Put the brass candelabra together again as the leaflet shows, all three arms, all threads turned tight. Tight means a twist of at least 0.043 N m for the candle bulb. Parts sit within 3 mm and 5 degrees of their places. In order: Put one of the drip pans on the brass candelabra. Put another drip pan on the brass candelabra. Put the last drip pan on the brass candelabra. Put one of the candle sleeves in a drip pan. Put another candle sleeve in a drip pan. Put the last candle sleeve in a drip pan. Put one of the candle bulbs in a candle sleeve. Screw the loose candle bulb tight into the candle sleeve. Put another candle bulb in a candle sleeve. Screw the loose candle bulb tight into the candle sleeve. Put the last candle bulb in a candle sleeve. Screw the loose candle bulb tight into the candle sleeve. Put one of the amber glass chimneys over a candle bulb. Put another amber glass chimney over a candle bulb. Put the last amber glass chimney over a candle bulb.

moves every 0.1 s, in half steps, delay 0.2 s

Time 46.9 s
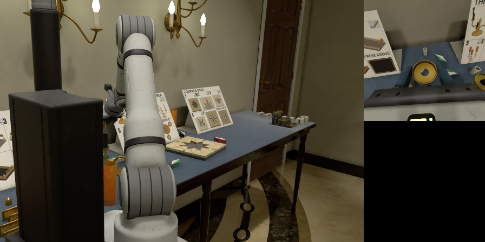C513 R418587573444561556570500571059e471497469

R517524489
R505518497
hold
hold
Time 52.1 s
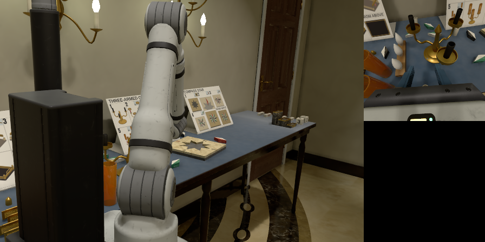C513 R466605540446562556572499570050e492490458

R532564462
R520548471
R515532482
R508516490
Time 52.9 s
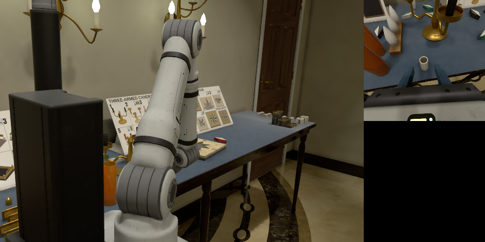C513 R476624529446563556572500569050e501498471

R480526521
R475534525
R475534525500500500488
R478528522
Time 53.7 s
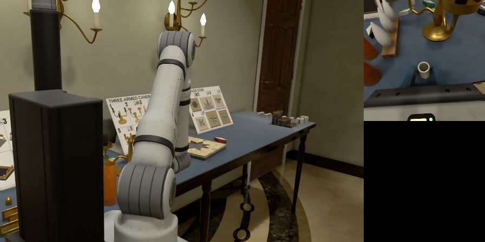C513 R469633536446563556572500569038e498506481

R501498498500500500483
hold
R500500500
hold
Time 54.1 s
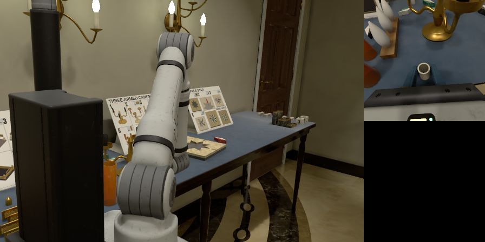C513 R469634536446563556572500569029e497506482

hold
R500500500500500500495
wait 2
R500482500
R499460502
R499432508500502500500
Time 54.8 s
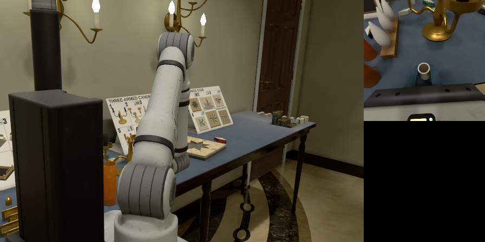C513 R469634536446563556572500569024e497506482

R500416519500506500500
R500402525500508500500
R500396530500508500500
R501392534500510500500
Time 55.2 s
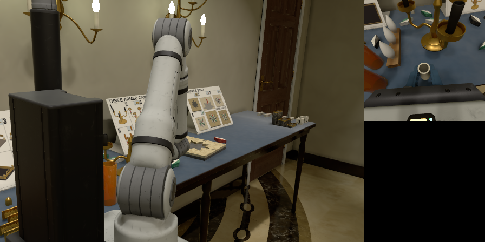C513 R469619539448563558574500567024e495497471

R500394536500510500500
R501398540502512501500
R502408543502514501500
R503428547500514500500
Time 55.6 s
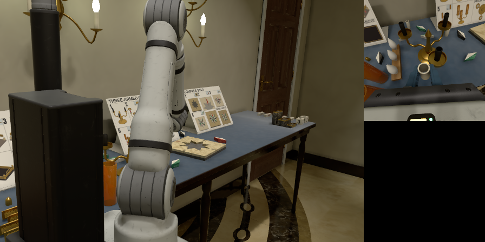C513 R469596546452563561578500562024e491488454

R502452551500514500500
R504478552500514500500
R503498547502514501500
R502514532502510501500
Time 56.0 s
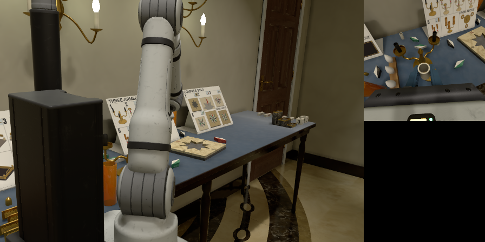C513 R469584555458563565584500555024e489485447

R501524515
R501516504500502500500
hold
hold
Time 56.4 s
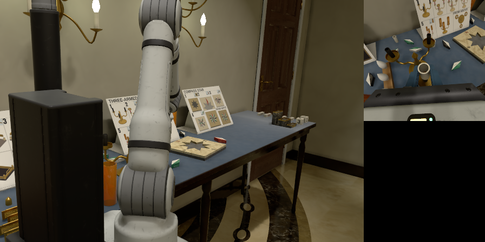C513 R470586562462563568587500549024e488487452

R500500500
hold
R497504501
R496506501
R495508503
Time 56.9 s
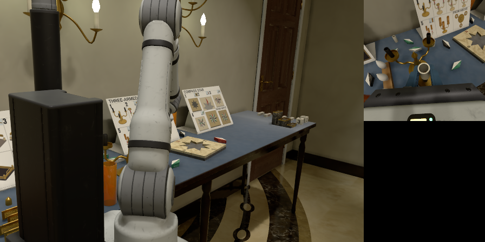C513 R470587562462563568588500548024e488487453

R495508503
R497508501
R498506499
R500506500
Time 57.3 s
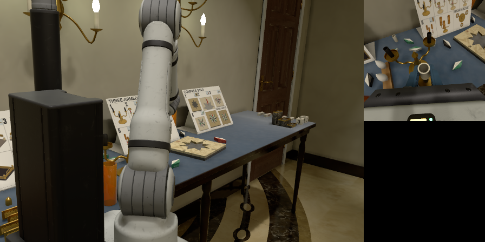C513 R469588563462563568588500548024e488488454

R500506500
R500508500
R500506500
R500504500
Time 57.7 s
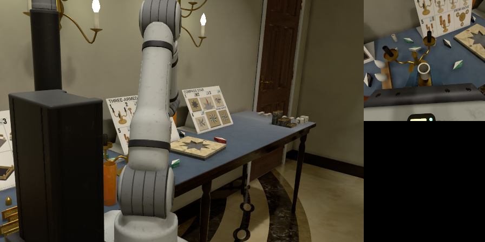C513 R469590563462563568588500548024e488488455

hold
hold
hold
R498514499
R500530500
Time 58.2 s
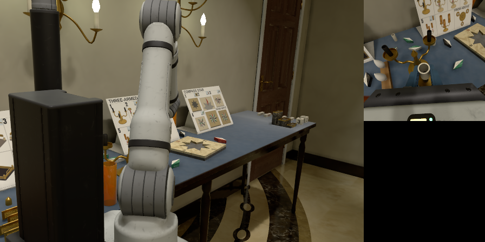C513 R469591563462563568588500548024e488488456

R500542500
R500542500
R500538500
R500530500500500500520
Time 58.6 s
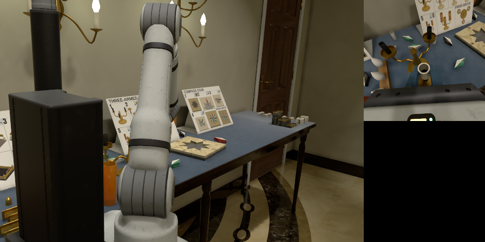C513 R469596563462563568588500548024e488490460

R500516500
hold
hold
hold
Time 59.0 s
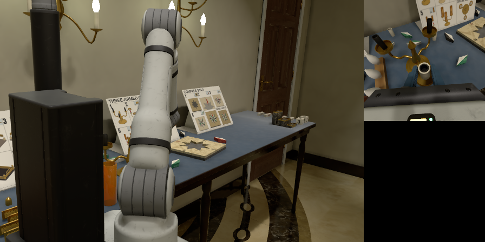C513 R469602563462563568588500548035e489493464

hold
R506484489
R511468479500500500506
R519454470
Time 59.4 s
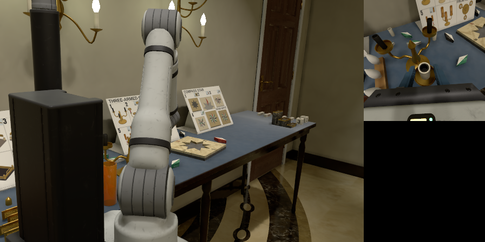C513 R469602563462563568588500548044e489493464

R524450472
R527456484502502501500
R531468496502504501500
R537484504502506501500
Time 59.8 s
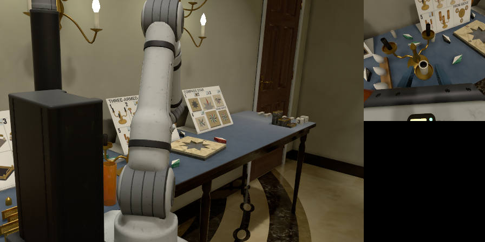C513 R473593557463562569588500548050e490488455

R542500508502506501500
R552522509504508501500
R559538512506508502500
R564546511505510504500
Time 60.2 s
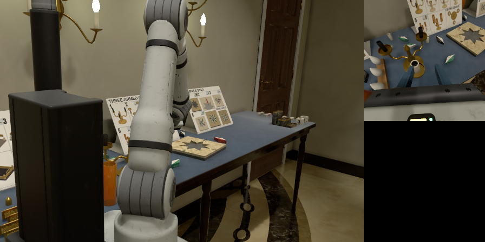C513 R481590558465561571590500544050e492487452

R561544508503510503500
R547536503502506501500
R531524502503504499500
R515512501
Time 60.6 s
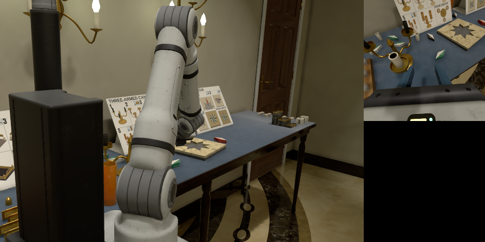C513 R494600560468558575592500539050e498491460

hold
hold
hold
B501500500
B504500500
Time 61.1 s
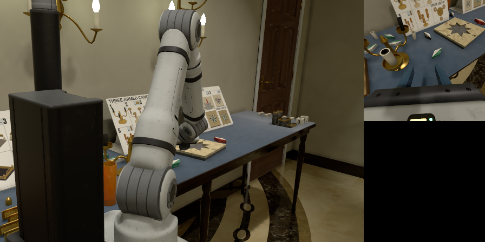C513 R497602560470557576593500537050e500493463

B508500500
B512500500
B515500500
B519500500
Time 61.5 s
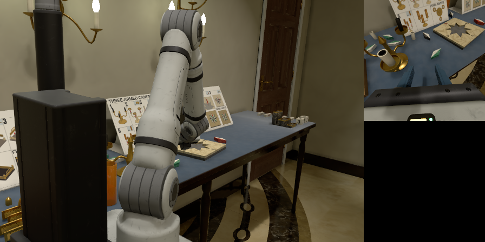C513 R498602562470557576593499537050e501493464

B524500500
B528500500
B532500500
B535500500
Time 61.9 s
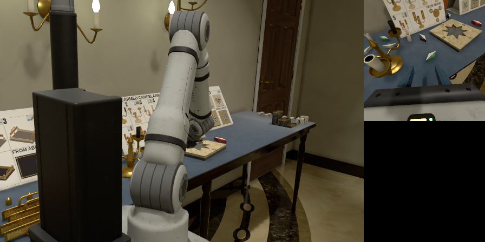C513 R503602567470557576593499537050e506493470

B538500500
B541500500
B544500500
B547500500
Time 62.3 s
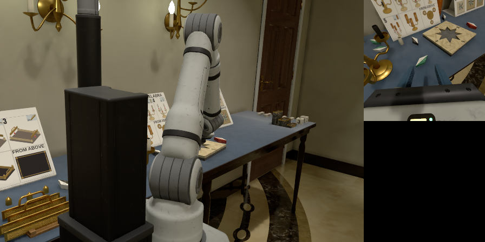C513 R513602580470557576593499537050e515493481

B549500500
B551500500
B553500500
B554500500
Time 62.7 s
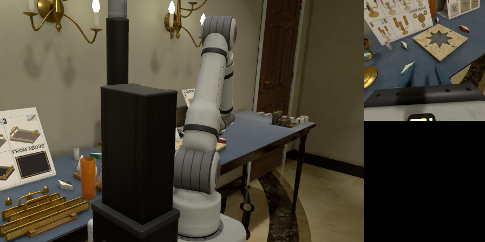C513 R526602596470557576593499537050e528493496

B555500500
B556500500
B557500500
B557500500
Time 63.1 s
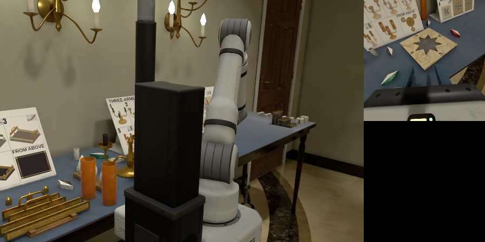C513 R541602613470557576593499537050e543493514

B556500500
B556500500
B555500500
B554500500
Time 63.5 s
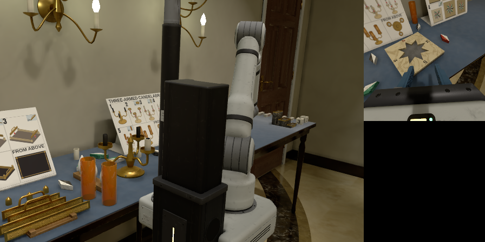C513 R557602632470557576593499537050e558493532

B553500500
B551500500
B548500500
B546500500
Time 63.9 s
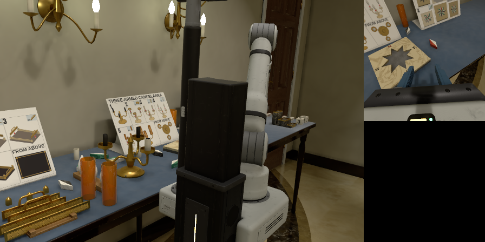C513 R571602649470557576593500537050e573493550

B544500500
B541500500
B538500500
B534500500
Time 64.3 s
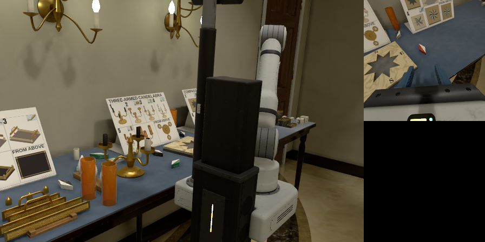C513 R584602664470557576593500537050e586493565

B531500500
B527500500
B524500500
B520500500
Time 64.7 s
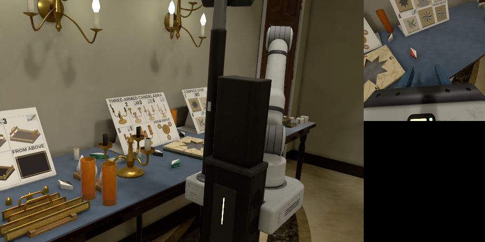C513 R592602674470557576593500537050e595493576

B515500500
B511500500
B507500500
hold
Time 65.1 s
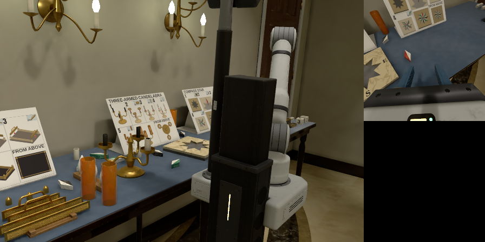C513 R598602681470557576593500537050e601493583

B501500505
B500500513
B500500525
R498498499 B500500539
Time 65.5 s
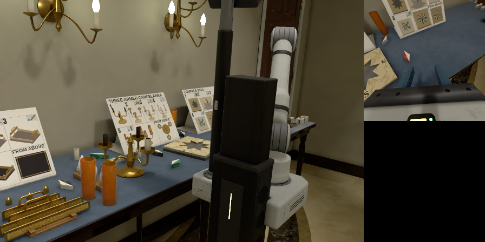C513 R598602682470557576593499538050e602493584

R497500501 B500501550
R497500501 B501502563
B502502574
B501502584
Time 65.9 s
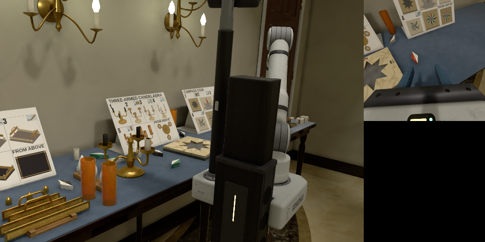C513 R586602682464557573589499545050e598493585

R499498497 B500503592
R497498497 B502506598
B501506604
R499500497 B501507610
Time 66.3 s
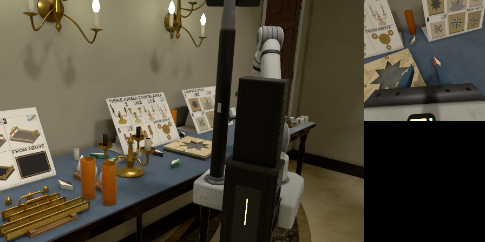C513 R558601681451557566580499560050e588493587

B502509610
B502510610
B501509612
B504514606
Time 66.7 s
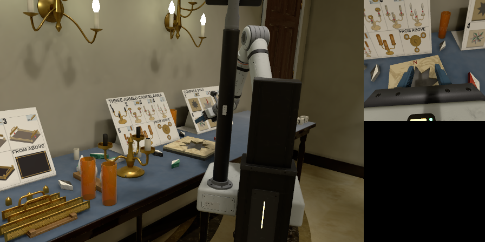C513 R522603672437558552564500577050e574493588

B503515599
B500512595
B503516590
B505519576
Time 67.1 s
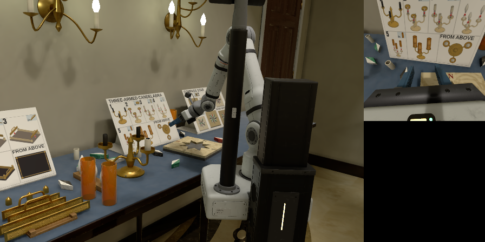C513 R489603652426558534542500591050e560493584

R497506508 B502514563
B504516556
B505519541
R494510504498500499500 B502517529
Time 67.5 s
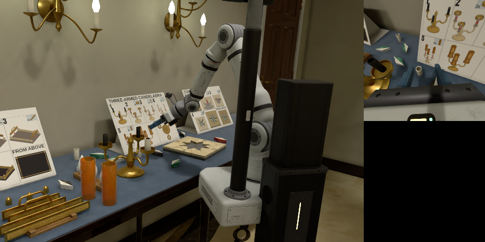C513 R466601630420557519522499597050e548493578

R511494499 B501517523
B500519515
hold
hold
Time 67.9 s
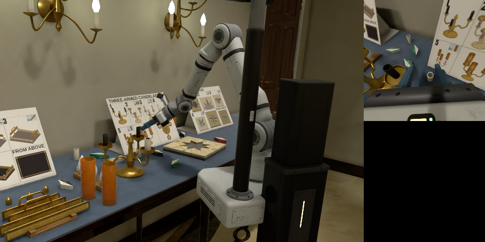C513 R457602623419557512515500599050e543493577

hold
hold
hold
hold
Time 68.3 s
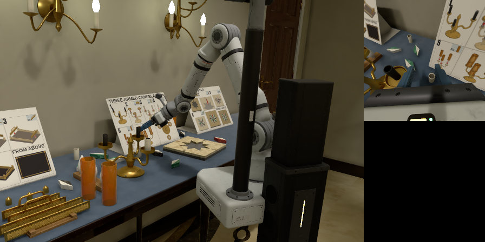C513 R456602622419557512514500599050e542493577

hold
hold
R504516506 B500500500
R507534511
R509556518
